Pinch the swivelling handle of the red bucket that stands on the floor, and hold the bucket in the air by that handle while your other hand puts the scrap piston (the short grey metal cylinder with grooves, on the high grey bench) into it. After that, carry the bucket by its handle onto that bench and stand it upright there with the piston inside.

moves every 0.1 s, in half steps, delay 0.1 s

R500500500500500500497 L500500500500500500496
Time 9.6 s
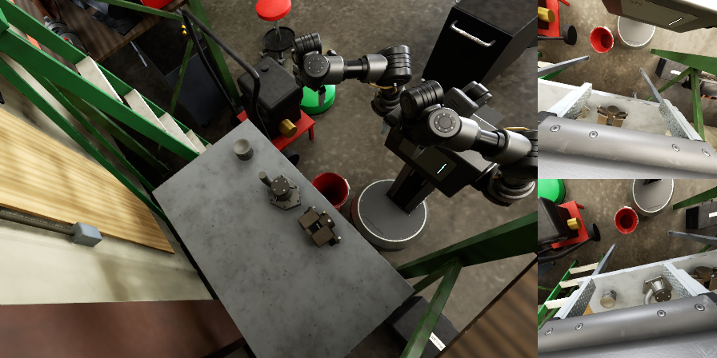C565 R504711422500600500562500421110e565675409 L569707362500600500562500421110e629674330

R501506506501500496500 L503506505501500496500
R501514518502500492495 L506516513504500491492
R501530537505498485500 L510534524506502479500
R501548557507496477496 L513554537510502467496
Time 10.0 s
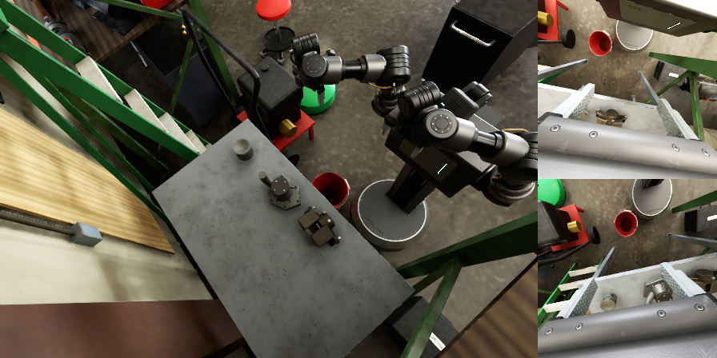C565 R505714426506600502562498422104e563675410 L571710365508600502561497421102e626676329

R504566576508496467500 L519570549515504454500
R507578589510496459497 L526580556518504440495
R511584592511494455500e437518510 L531582553521506433500
R515586591513494454496e428526502 L534580547522506429495
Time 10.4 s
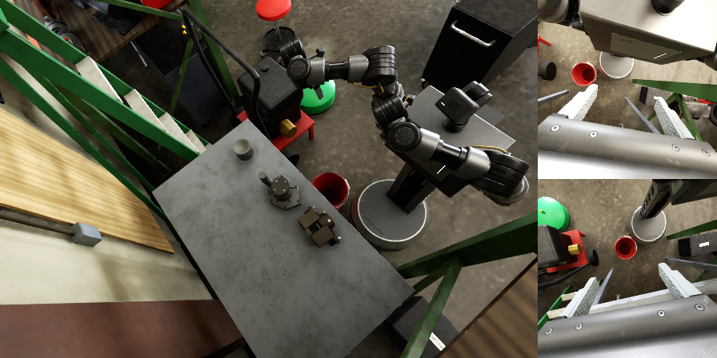C565 R506727441529595507563487423097e556676413 L576724374540591511556485419093e614683323

R523580584515494454500 L536570535522506429500
R529576581515494454497 L538562524523508425496
R531570573513496454500 L537554511523508425500
R530566565513496454497 L533550500523510425496
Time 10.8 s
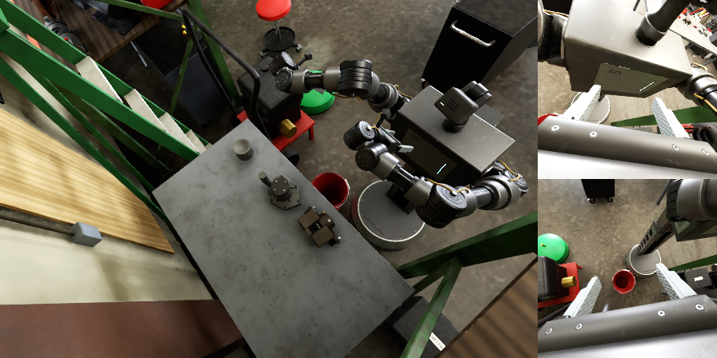C565 R511744459558579516559472424090e539684412 L583738381581556519540472413084e589711312

R529560559515496452500 L526544491520512427500
R529552552515498452496 L524540480518512430495e467716481
R529546548513498452500 L524542470517512432500e491720494
R531538541511500453497 L524542462517514434496e515726505
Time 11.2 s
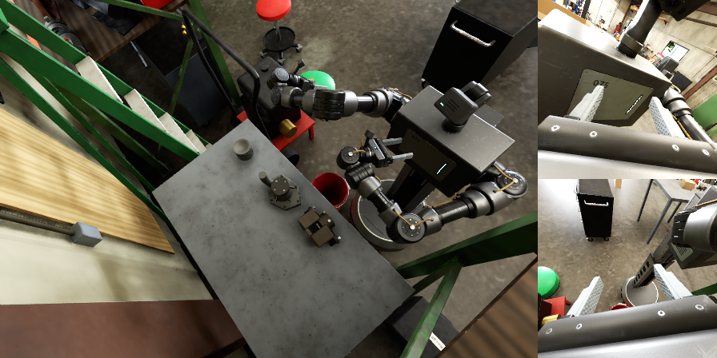C565 R517757471582553523548460422083e519703405 L588747378599505515516469406075e576754306

R530534536511500451500 L525546456516514438500
R525532531511502451496 L526548452513512441495
R519530526511502451500 L524554450513510443500
R518528522512504449496 L526560448513510445495
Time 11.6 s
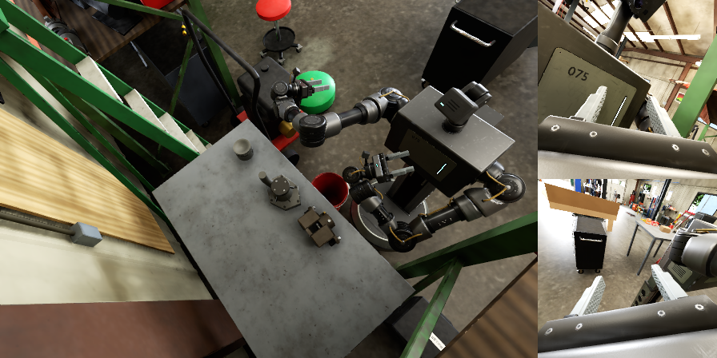C565 R523764478595519525531452418076e504734399 L593757369592460505495476403066e583801308

R517526520513504445500 L530566449510508447500
R513526517513506443496 L530568449508506451495
R510526512513508441500 L530570453505504452500
R507528507513508443495 L527568456505502454494
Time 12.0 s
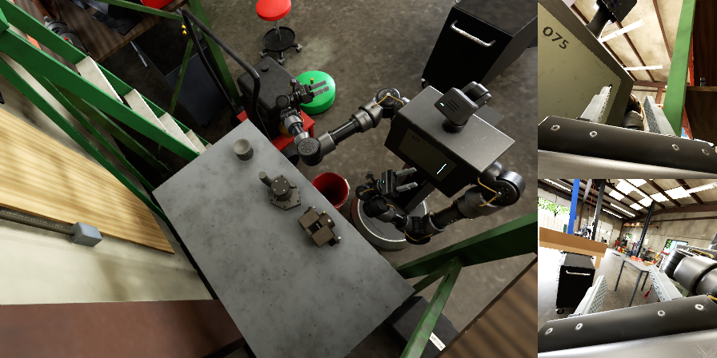C565 R526770482594473520505452412068e502789401 L600773356567426497482487402056e620845325

R503532505513508441500 L524566460502500456500
R500534500514510440497 L521560465498498457495
R497538495516512440500 L516554470493494460500
R495544493516512440500 L511548476491492462500
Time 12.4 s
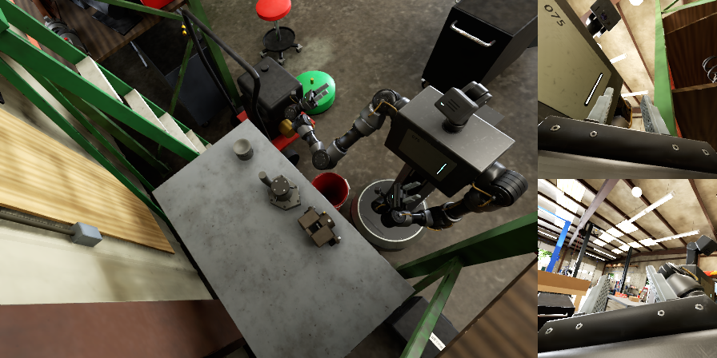C565 R526776482578439511482462409060e517821410 L603784350543410499480492402045e643854338

R494552489516512440500 L503538482491492462500
R492560486516514438500 L498530491487490461500e572502551
R491570484518516436500 L489522502483486460500e562498538
R491582482521516435500 L484518511479484461500
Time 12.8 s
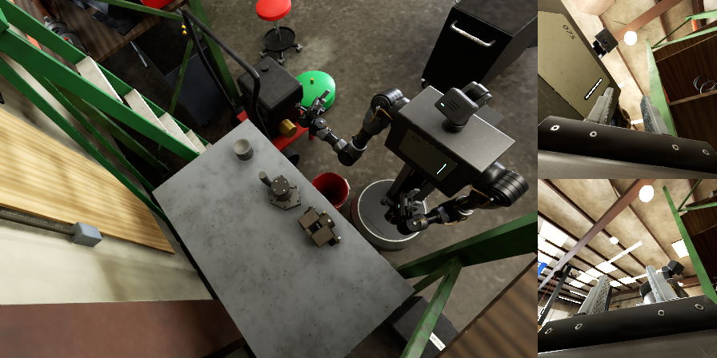C565 R524788480545411496461484409060e551850429 L604792347516402510485488402045e662857347

R494596478523518433500 L478514518477482461500
R494608477525518434500 L473512525475480463500
R497616475527518434500 L467512534472480464500
R501624474529518436500 L464514540468480465500
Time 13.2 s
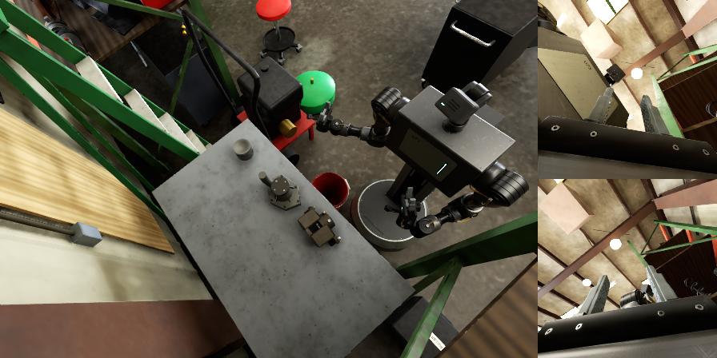C565 R522809475497402479451520415060e592855455 L599795351487405528493473404045e673856350

R503632472531518437500 L461518543465480469500
R508634471532518441500 L461522543465480473500
R512636472531516443500 L461526543464480475500e513500494
R516636472531514445500 L461530543464482477500e509500496
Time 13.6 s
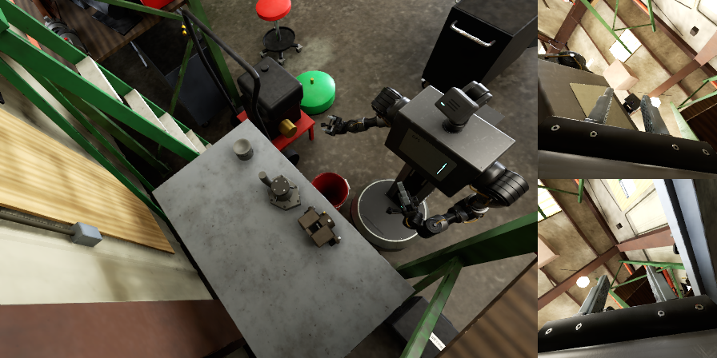C565 R524836469452420464457557430060e615844476 L591799360462420546498451413045e680855348

R519634475533512447500 L461534541463482481500e504500491
R521634476534512450500 L462538538461484482500e501500486
R525634474534510450500 L465542534461486482500
R531638475536510450500 L464548530460486484500
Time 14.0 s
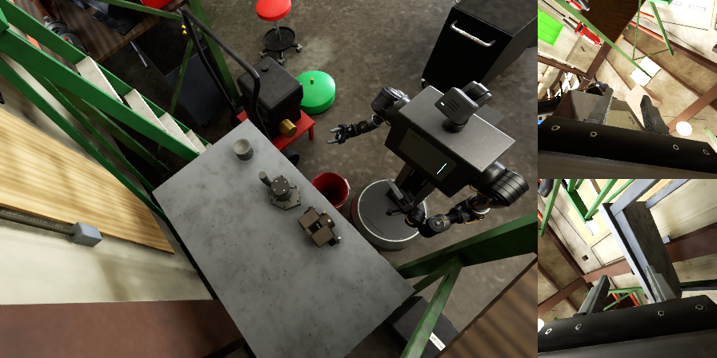C565 R528865464424453455478583449060e624836486 L583806369446441560500429429045e681855347

R537636479536508450500 L464552528458488484500
R542634482536508450500 L463556525458488486500
R548634483538506450500 L463560521458490486500
R552632484538504450500e516492499 L462562519458490488500
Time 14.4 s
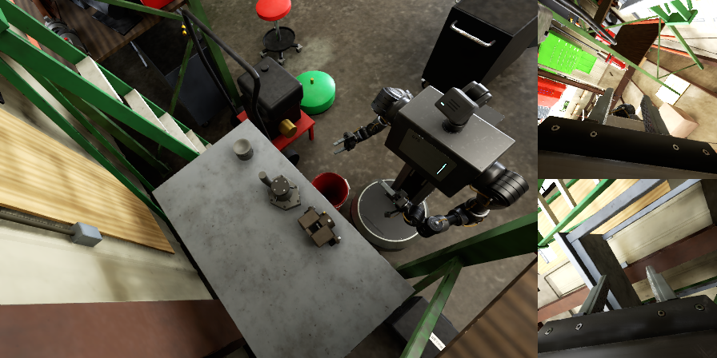C565 R536894460411495454509596473060e627832490 L575818375435466568497412453045e679856343

R558630487540504449500 L462566517456492487500
R565628488541504447500 L461570513456494487500
R573624492541502445500 L460574508456494487500
R576620494541502445500 L458574508456496487500e459502492
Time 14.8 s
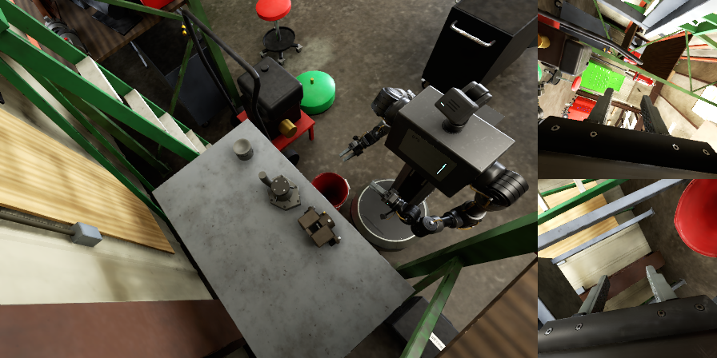C565 R549921457417540461544590499060e630831488 L567832378430494571491402483045e673857339

R574608498540502449500 L460568505458498488500e456500494
R569594499536502452500 L465562503463498489500
R553568500528500463500 L473548501473500491500
R536544501519500473500 L482532501481500494500
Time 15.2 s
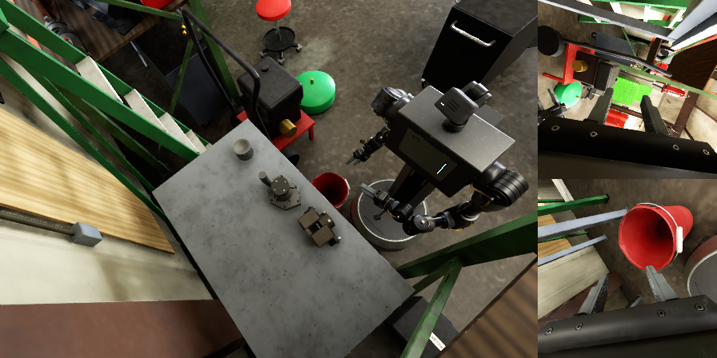C565 R565944456439577479574564521060e631833483 L558847379429521568483402512045e664857338

R522524500511500486500 L490518498489500496500
R508510500
R502502500500500498500 L500500500498500500500
hold
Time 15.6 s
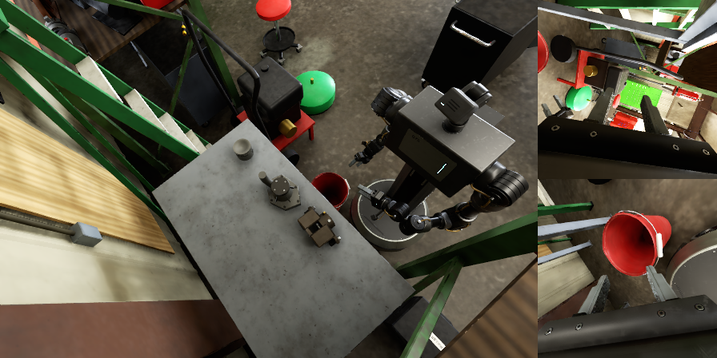C565 R568947456445582483578558524060e631834482 L557849379430525566482403518045e662857337

L500500500
R500502500 L500504500
R500512500e502512498 L500512500e502512502
R498524500e502526498 L500522500e500526502
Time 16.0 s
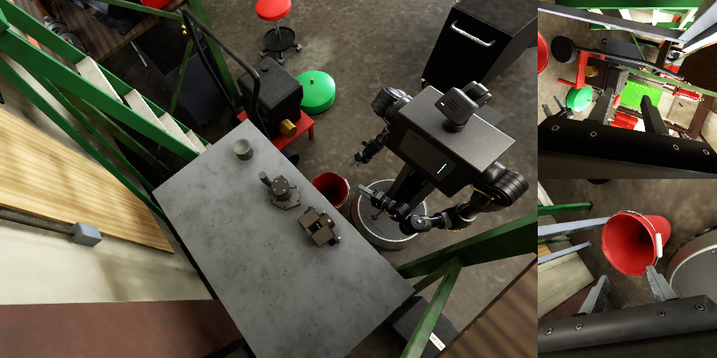C565 R568948456445582483578558524060e631834482 L557850379430525566482403518045e662857337

R498534500e502536500 L500534500e498538500
R500544500e500542500 L500544500e502542500
R502552500e495548495 L500552500e506544503
R500552500e495548495 L500552500e506542503
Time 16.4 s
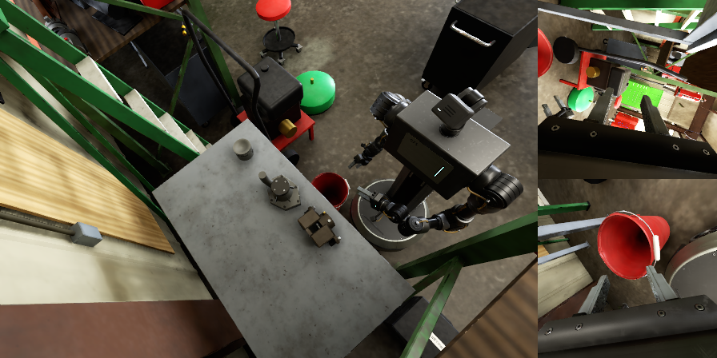C565 R568956456445582483578558524060e631841482 L557858379430525566482403518045e662864337

R500546500e496544497 L500546500e502542500
R500538500e502540502 L500538500e500542500
R500540500e502540502 L500540500e500544500
R500542500e500542500 L500542500e500542500
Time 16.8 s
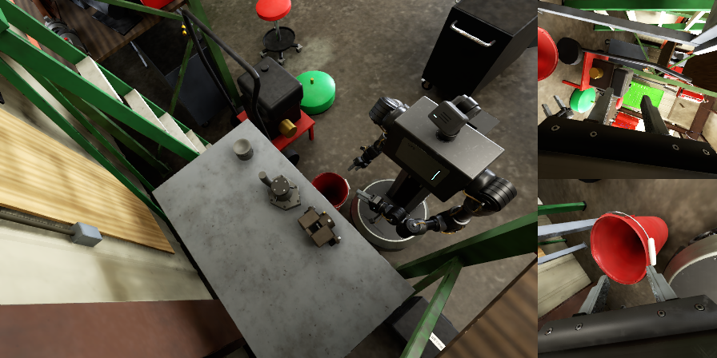C565 R568965456445582483578558524060e630851481 L557868379430525566482403518045e663872338

R500542500e500542500 L502542500e500542500
R500542500e502542500 L500540500e500542500
R502542500e500542500 L500542500e500542500
R500542500e500542500 L500542500e500542500
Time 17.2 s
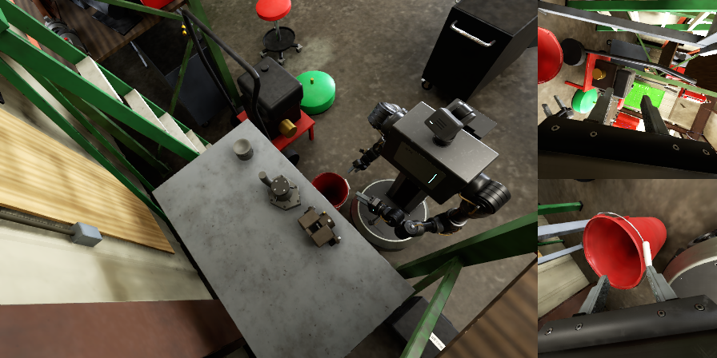C565 R568975456445582483578558524060e630860481 L557876379430525566482403518045e663881338

R500542500e500542500 L500542500e502542500
R500540500e500540500 L500540500e500542500
R500540500e500540500 L500540500e500542500
R500540500e502540502 L500540500e500542500
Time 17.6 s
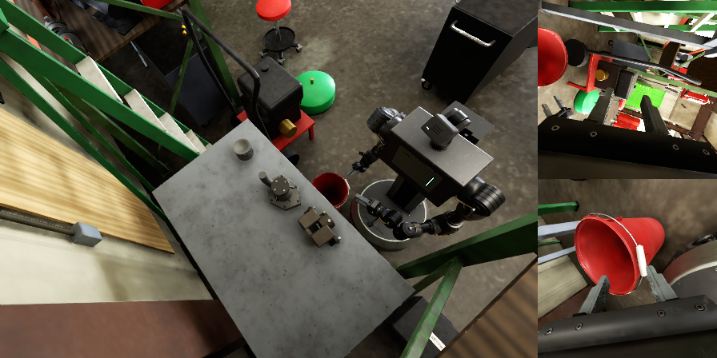C565 R568984456445582483578558524060e630871481 L557886379430525566482403518045e663892338

R500542500e500542500 L500542500e500544500
R500540500e502542500 L500540500e500542498
R500534500e506538503 L500534500e498542498
R502522500e507528505 L500524500e494536497
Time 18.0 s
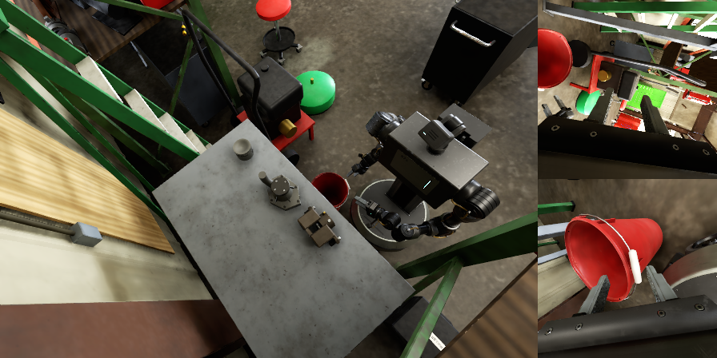C565 R568993456445582483578558524060e630879482 L557895379430525566482403518045e662901338

R502512500e505514505 Le496520497
R500504500
hold
hold
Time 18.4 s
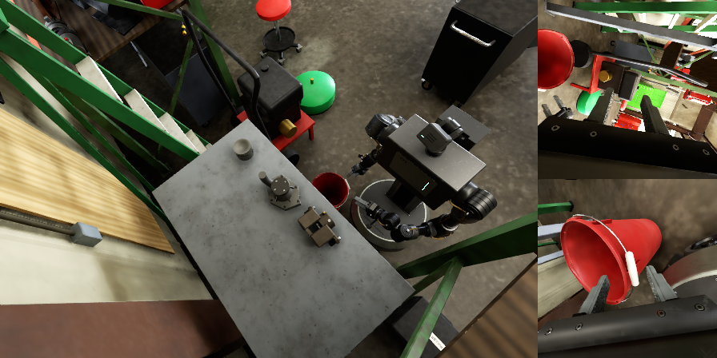C565 R568994456445582483578558524060e631881482 L557896379430525566482403518045e662904337

R500500500
R500500500
R496506497
R491512494
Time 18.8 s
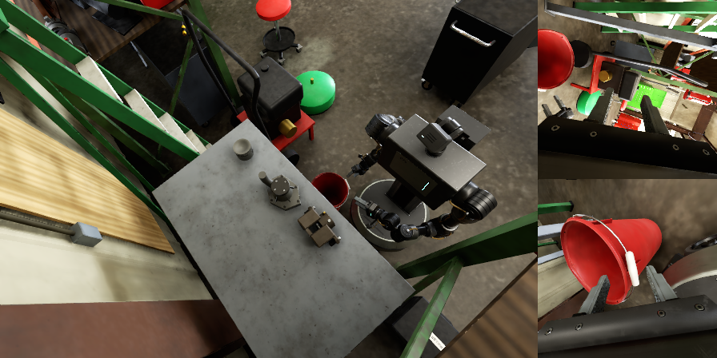C565 R568994456445582483578558524060e631881482 L557896379430525566482403518045e662904337

R483524491
R478536488500502500500
R471544482
R469546482500502498500
